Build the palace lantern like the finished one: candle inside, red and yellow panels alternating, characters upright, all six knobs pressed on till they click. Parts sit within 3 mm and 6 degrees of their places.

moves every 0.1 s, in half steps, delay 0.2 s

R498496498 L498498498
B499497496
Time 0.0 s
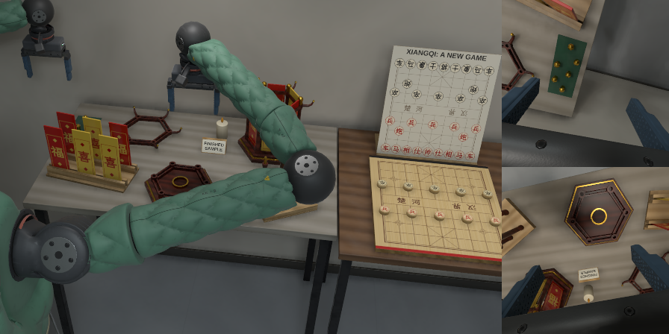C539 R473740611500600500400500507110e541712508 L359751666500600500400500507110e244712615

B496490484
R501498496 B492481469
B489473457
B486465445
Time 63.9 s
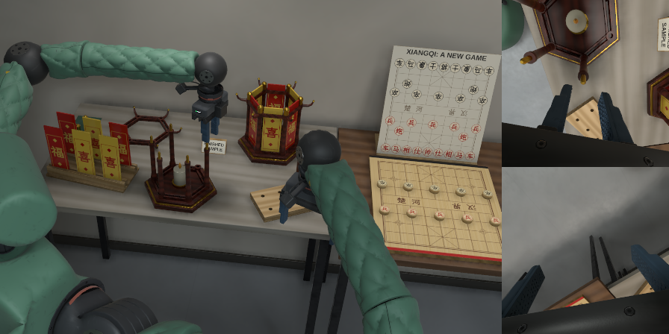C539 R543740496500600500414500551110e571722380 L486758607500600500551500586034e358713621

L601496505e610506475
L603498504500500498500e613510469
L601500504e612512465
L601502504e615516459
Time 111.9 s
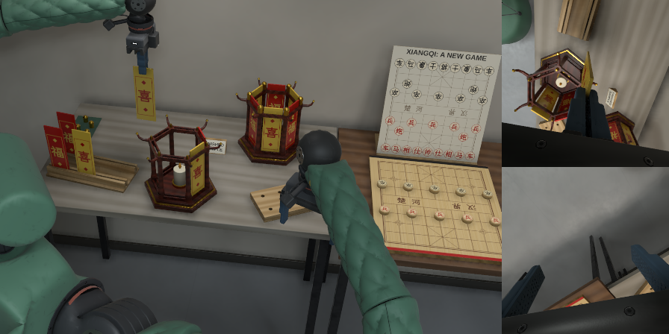C539 R544740497500600500414500551110e571722380 L439721630499600500519500598003e317688609

L583500488502496500500
L565534491
L535544496500498498500
L509536497
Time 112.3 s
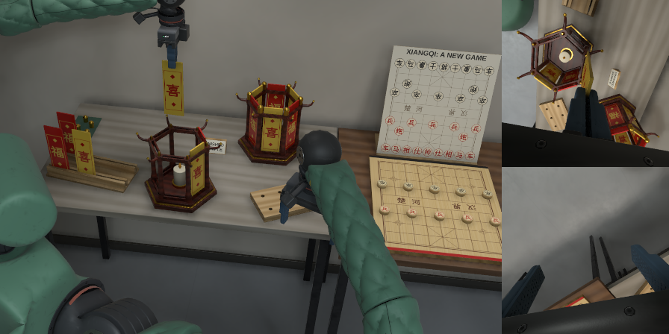C539 R544740497500600500414500551110e571722380 L459717628499600500515500599003e336683609

L496520499
L494506497
L498500498
Le514500500
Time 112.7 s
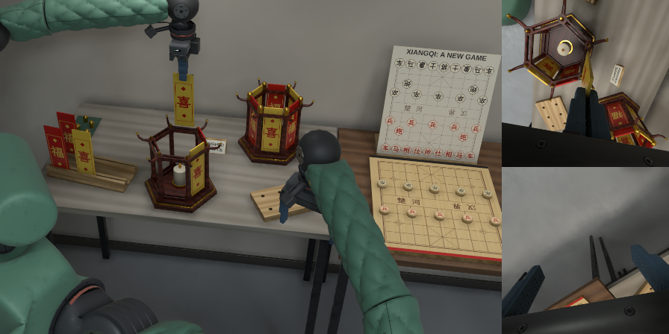C539 R543740497500600500414500551110e571722380 L464725627500600500514500599003e339686611

L498498500
hold
hold
hold
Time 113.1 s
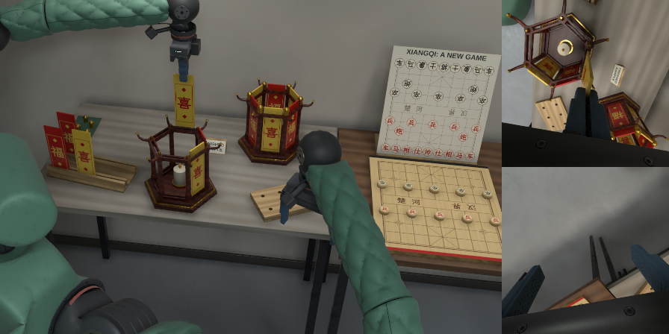C539 R544740497500600500414500551110e571722380 L465725627500600500514500599003e340686610

L494496499
hold
hold
L496498499
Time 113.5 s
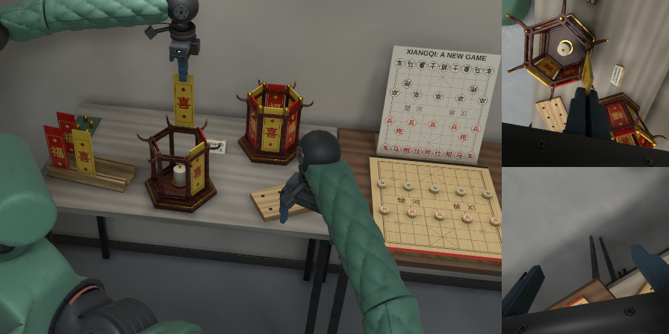C539 R544740497500600500414500551110e571722380 L464725627500600500514500599003e339686610

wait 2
L496504497
L496512497500498500500
L496516499
L496514499
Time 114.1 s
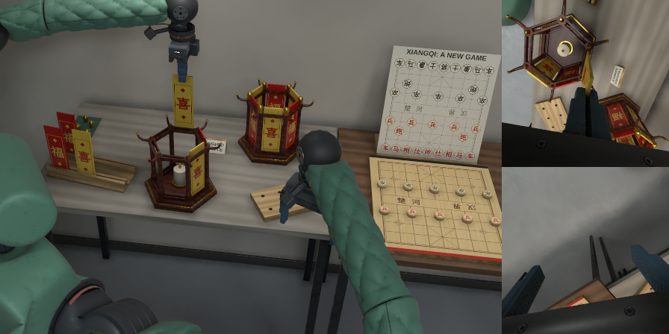C539 R544740497500600500414500551110e571722380 L464726627500600500514500599003e339686611

L498508500
hold
hold
hold
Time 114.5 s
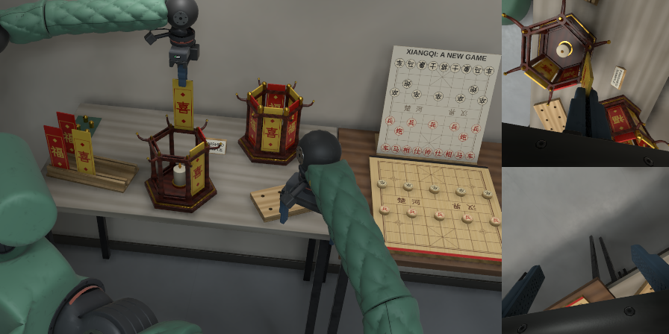C539 R544740497500600500414500551110e571722380 L464729627499600500513500599003e339688611

hold
L496516499
L496540499e508518510
L496568499e508528514
L496588499e507542519
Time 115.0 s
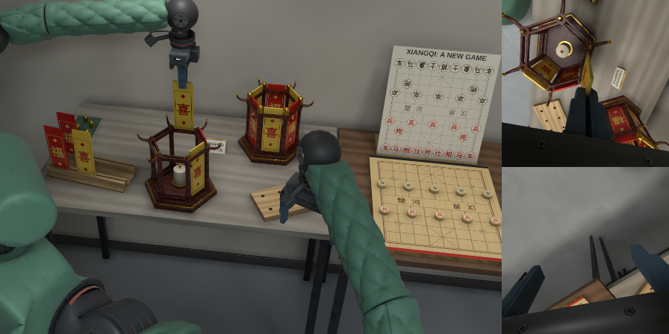C539 R544740497500600500414500551110e571722380 L464732627499600500513500599003e339688612

L496598499e508548522
L496598499e509544520
L496578497e511536516
L498552498e512530512
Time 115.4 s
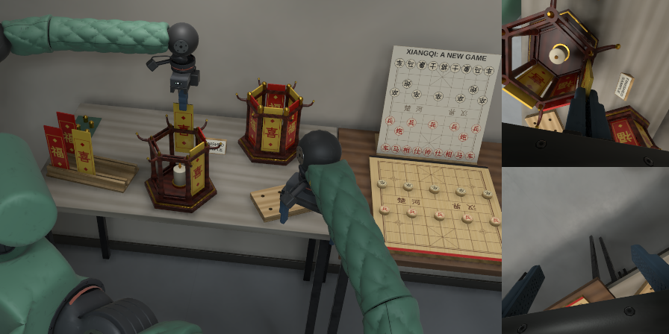C539 R544740497500600500414500551110e571722380 L464752627499600500513500599003e338695615

L498538498e513522508
L496528499
L496514499
hold
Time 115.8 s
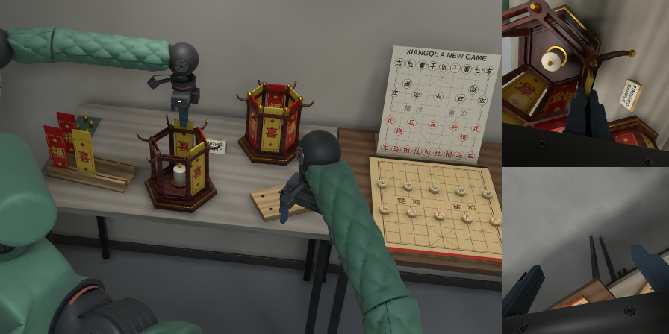C539 R544740497500600500414500551110e571722380 L464764627499600500514500599003e338701617

hold
L498498500500500500519
hold
hold
hold
